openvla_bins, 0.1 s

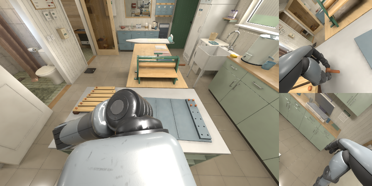R 540 237 115, 0 71 70, 99 -8 9, 96, tips 17 -13 122, 29 106 123, 6 107 125, -18 107 121. L -78 87 808, -12 67 73, 27 73 -62, 3, tips 16 -32 123, 25 -59 125, 6 -45 63, -13 -42 57. Base. Head 83 45. Camera 739, 0 -71 -70

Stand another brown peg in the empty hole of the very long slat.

128 128 128 128 128 128 255 128 128 128 128 128 128 128 128 128 128 128 128 118 124 130 128 118 137 0 128 128 128 128 128 128 128 128 128 128 128 128 128 128 128 128 128
